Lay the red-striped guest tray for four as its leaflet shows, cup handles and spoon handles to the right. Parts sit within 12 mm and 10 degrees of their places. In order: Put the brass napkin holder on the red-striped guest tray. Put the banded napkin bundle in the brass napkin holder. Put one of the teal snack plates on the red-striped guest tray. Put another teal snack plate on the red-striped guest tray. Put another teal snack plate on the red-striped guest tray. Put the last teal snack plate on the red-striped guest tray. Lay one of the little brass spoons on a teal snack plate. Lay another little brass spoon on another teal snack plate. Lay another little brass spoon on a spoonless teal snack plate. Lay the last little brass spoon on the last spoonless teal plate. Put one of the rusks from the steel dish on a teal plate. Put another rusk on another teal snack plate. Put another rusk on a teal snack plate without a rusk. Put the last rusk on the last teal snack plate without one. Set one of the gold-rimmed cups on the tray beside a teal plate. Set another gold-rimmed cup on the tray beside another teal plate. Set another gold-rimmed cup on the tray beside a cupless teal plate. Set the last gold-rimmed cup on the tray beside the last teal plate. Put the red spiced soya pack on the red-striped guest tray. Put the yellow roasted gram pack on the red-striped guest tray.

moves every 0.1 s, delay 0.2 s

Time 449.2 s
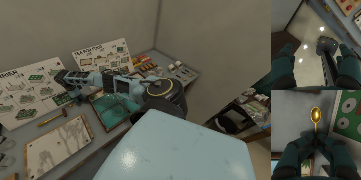C549 R399650352496600504431495572007t519488631i519511632m481511632r481488631e474583329 L399596181500600500518500598112t519566631i519434631m481434631r481566631e437556116 E433549

Ri500494497m500494497
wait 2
R502490500
R505479500
R517469498500501500500
R533468496500502500500
R549473494
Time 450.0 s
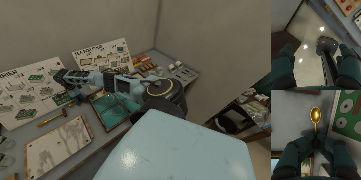C549 R399647351496600504431495572006t519489631i519511631m481511631r481488631e476582331 L399596181500600500518500598112t519566631i519434631m481434631r481566631e438555116 E433549

R560480493499502500500
R566488492499503499500
R568494492
R568498492499503498500
R568501491e561478514
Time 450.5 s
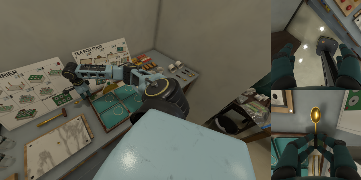C549 R419636349495600505434493574006t519489631i519511631m481511631r481488631e499583344 L399596181500600500518500598112t519566631i519434631m481434631r481566631e438555116 E433549

R566506491499503499500e559469511
R562510492e553467506
R550515493498502499500e539473502
R536518495498502499500
R520514497
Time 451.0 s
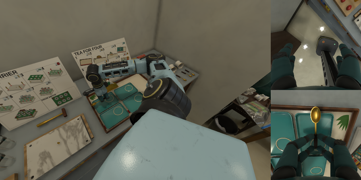C549 R448638346495600506436493577006t519489631i519511631m481511631r481488631e526573350 L399596181500600500518500598112t519566631i519434631m481434631r481566631e437555116 E433549

hold
hold
R501500500500500499500
hold
hold
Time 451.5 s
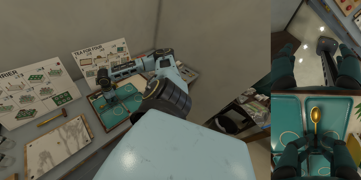C549 R457643344496600504438494578006t519489631i519511631m481511631r481488631e533568350 L399596181500600500518500598112t519566631i519434631m481434631r481566631e437556116 E433549

R501506500
R501512499500499500500
R501514499
R500511499
R500506500
